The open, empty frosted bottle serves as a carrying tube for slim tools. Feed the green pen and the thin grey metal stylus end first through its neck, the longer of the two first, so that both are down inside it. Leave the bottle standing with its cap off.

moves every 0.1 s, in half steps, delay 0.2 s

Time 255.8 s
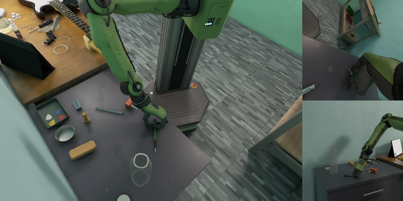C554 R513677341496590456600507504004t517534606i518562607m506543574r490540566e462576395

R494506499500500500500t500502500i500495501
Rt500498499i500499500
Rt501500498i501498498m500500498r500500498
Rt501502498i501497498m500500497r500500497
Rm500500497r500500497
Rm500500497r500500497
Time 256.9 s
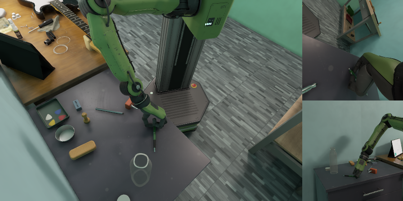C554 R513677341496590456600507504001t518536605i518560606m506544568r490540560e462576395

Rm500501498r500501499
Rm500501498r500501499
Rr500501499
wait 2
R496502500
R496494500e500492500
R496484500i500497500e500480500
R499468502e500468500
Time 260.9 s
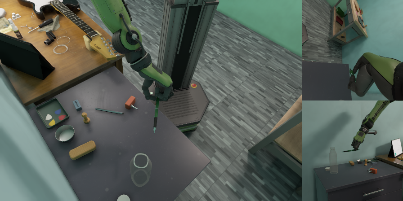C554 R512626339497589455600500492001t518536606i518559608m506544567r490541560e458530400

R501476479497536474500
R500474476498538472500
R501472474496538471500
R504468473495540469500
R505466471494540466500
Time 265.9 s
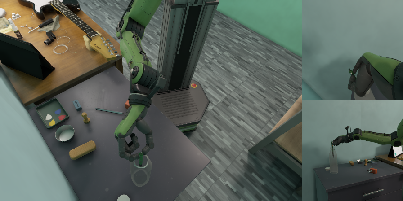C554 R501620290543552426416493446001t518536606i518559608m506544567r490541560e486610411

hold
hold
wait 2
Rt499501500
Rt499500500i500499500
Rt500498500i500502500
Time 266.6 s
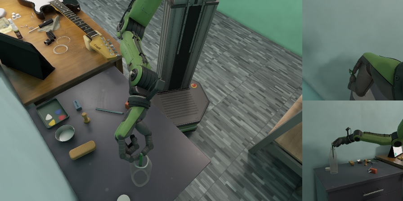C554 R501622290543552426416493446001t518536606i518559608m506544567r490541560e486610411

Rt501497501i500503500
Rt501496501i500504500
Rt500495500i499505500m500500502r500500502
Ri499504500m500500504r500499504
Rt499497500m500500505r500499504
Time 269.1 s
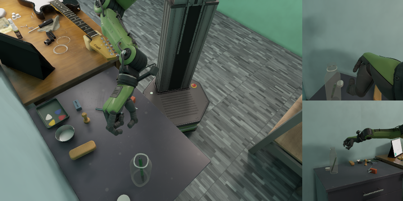C554 R486630316520582446435469430012t517528606i517566608m506543574r490540566e461592429

R450554567526486530500
R447554565526486530500
R447554565527486531500
R448552568527486531500
R450548567528486529500
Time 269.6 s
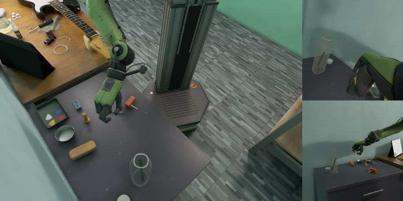C554 R471645335499595469455472415012t517528606i517566608m506543574r490540566e452576433

R451544565528484529500
R457538562526484528500
R464534556523486526500
R470530548520486523500
R478528542518488518500
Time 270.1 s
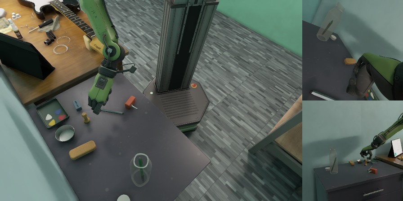C554 R458657353475597491475485404012t517528606i517566608m506543574r490540566e449570435

R485526531512492512500
R491522518507496508500
R498512508
R501504503
hold
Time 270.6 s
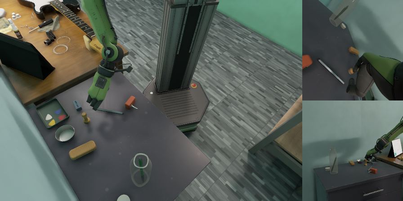C554 R453663361464593500484494402012t517528606i517566608m506543574r490540566e450573439

hold
R499514502500500500500
R499528502
R497538501502500501500
R498542499502502501500
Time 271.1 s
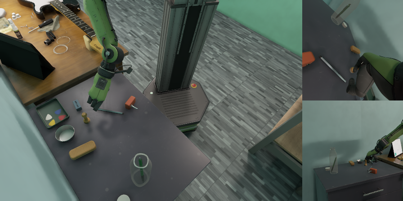C554 R452667361464593501484495401012t517528606i517566608m506543574r490540566e452579442

R501542498503502499500
R503536499
R500528500501500498500
R500518500
R500508500
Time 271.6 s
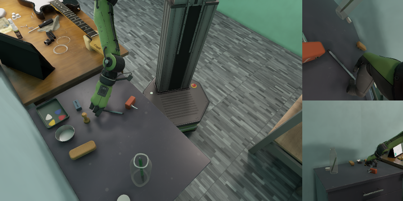C554 R452677362464593503483497402012t517528606i517566608m506543574r490540566e460592445

R500506500
hold
Rt501499501
Rt501503501i500496501
Rt501504501
Ri500495500
Rt501503500i500495500
Ri501495500
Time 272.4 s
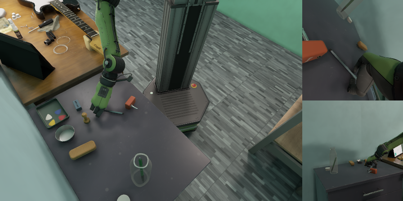C554 R453677362465594503483497402008t516531606i518564608m506543574r490540566e460593445

Rt501502500
Rt501502501i500496501
Rt501503501i500496501
R497506501t501503501i500496501
Rt501503500i500496501
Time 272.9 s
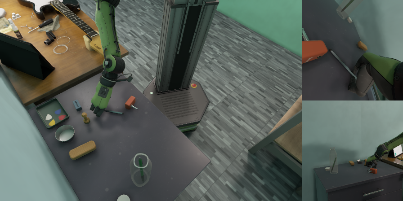C554 R453677361465594503483496402001t517534606i518557607m506543574r490540566e460593445

Rt501498500i500498501
Rt501500499i500499499r500500499
R497508501502500501500t501502498i500497498m500500497r500500497
Ri500498499
Rm500500497r500500497
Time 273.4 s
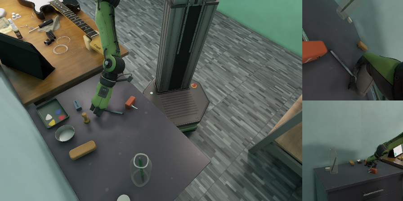C554 R453678361465594503483497402000t517535605i519556606m506543574r490540566e460593445

Rt501502500m500500497r500500497
Rm500500497
R497504501m500500497r500500497
R500498500500502500500
R504490500500506500500m500500497r500501498
R514484493501508503500
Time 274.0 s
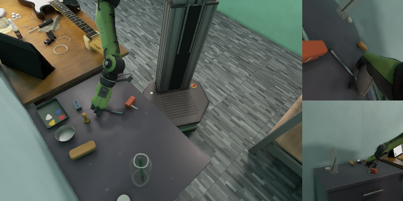C554 R453677361465593503483497402000t517535605i519556606m506543568r490540560e460593445

R524480487501510503500i500498500m500501499r500501499
R533478478501510503500m500501501r500501501
R538472467500508504500m500500502r500500501
R539462459500502504500
R541454455499496506500
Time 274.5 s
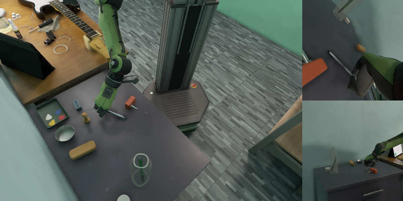C554 R459672357463593506475497403000t518535606i519556608m507544566r490542559e464597443

R542446449497492507500
R540436444496488509500
R536428442495482511500
R531424444496478513500t499502500i500497499m500500501r500500501
R528418445494474517500
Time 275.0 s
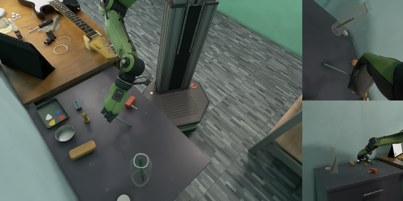C554 R470656342456590500484492402000t518536606i519555608m507544567r490541559e467601435

R526416446491472518500
R525416448491470520500
R524416449490470522500
R522416453489468523500t501503499
R524416454487466527500
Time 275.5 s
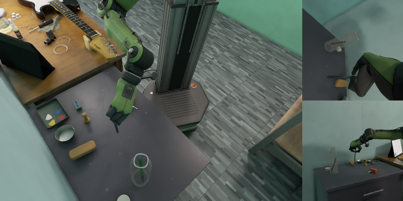C554 R477633327443580481512485402000t517536607i519555608m507544568r490541560e467599426

R524414454486464529500
R526416455485462531500
R527422457485462532500
R526428459485464532500i501497498
R528434460482466533500t500504498i501496498m500500499r500500499
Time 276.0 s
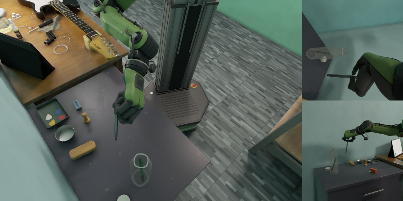C554 R483610314435558451549482415000t517536607i519555608m507544568r490541560e465594421

R528440460482466533500
R529450458480466533500m500501498r500501498
R526458459477468534500m500501498
R525466461478472532500
R524476463478476527500m500500499r500500499
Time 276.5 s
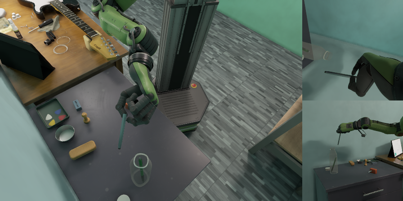C554 R491594302442527423577489437000t517536607i519554608m507544566r490542558e466593417

R523486465478480523500
R522494468479482521500i500497498
R519498474480486519500t500503498m500500501r500500501
R517502477482490516500m500500502r500499502
R515502483484492510500
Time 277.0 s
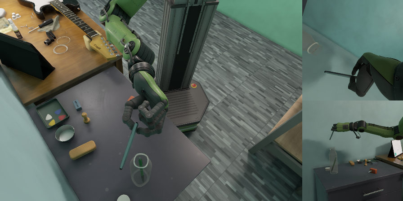C554 R497589292454498411589497454000t517536607i519554608m507544565r490542558e473600414

R514504489488494507500i500498499
R509502495
hold
R500498500
R500500500
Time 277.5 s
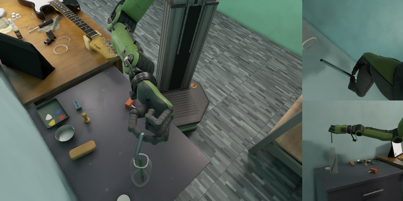C554 R500589290458488410591499458000t517535607i519555608m507544567r490541560e478604412

R502500501
R506504505500498500500
R513510510501498498500
R514518509504498495500
R510528507506500492500
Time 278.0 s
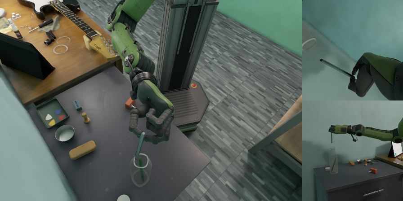C554 R501590290459488410591498459000t517535607i519555608m507544567r490541560e478604413

R502540501506500492500
R494548495506500492500
R492554494504500491500
R494558495503500493500
R495560496
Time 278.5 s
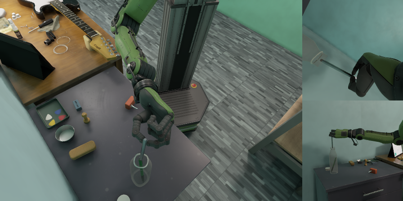C554 R502600290458495409591494459000t517535607i519555608m507544567r490541560e481607414

R497554496
R498546499
R498540499
R498532499
R500522500
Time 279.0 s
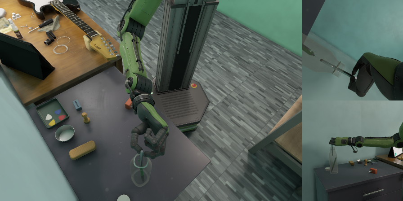C554 R500616289458497409591492459000t517535607i519555608m507544567r490541560e487612415

R500512500
hold
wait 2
Rt500502499i500499499
Rt501500500i500499500
Rt500498500i500502500
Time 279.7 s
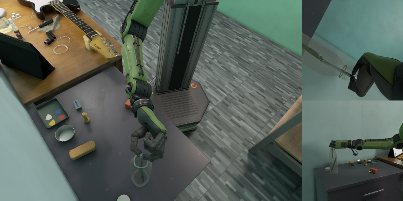C554 R500619289458497409591492458000t517535607i519555608m507544567r490541560e488613415

Rt500497500i500503500
Rt500495500i499507500m500500501r500500501
Rt500490501i499512500m500499503r500499503
Rt500493501i499510500m500499505r500499505
Rt500496500i499506500m500500505
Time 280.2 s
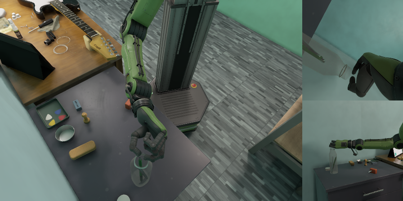C554 R500619289458497409591492458004t517533607i519558608m507544567r490541560e488613415

Rr500500503
Rt500500499m500500502
R502492501r500500501
R502480501r500500501
R505466504502500501500
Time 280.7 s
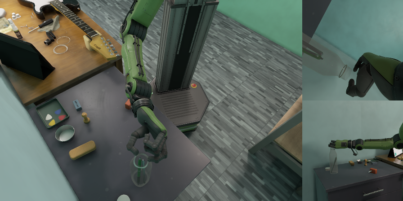C554 R500619289458497409591492458015t517526607i517568608m507544573r490540565e488613415

R509458509
R516452517502498501500
R526450525502496501500
R533454533504496502500
R538464536504496502500
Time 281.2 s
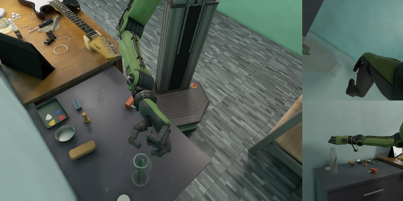C554 R502610291459498409591493459015t517526606i517568608m507543574r490540566e484611416

R536472535504496500500
R532480531
R523488522502498501500
hold
hold
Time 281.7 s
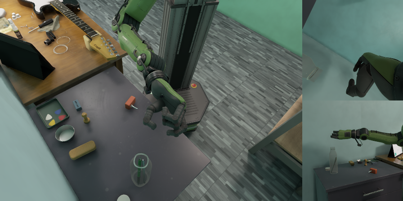C554 R512600301462501408592495462015t517526606i517568608m507543574r490540566e481610421

hold
hold
hold
hold
hold
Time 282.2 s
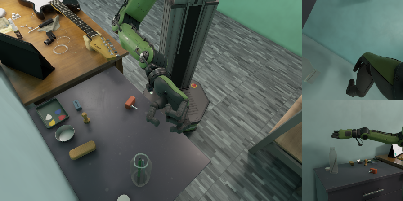C554 R513600301462501408592495462015t517526606i517568608m507543574r490540566e481610421

hold
hold
hold
hold
hold
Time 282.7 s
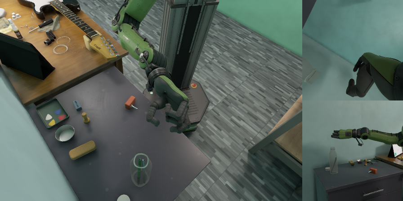C554 R513600301462501408592495462015t517526606i517568608m507543574r490540566e481610421

done
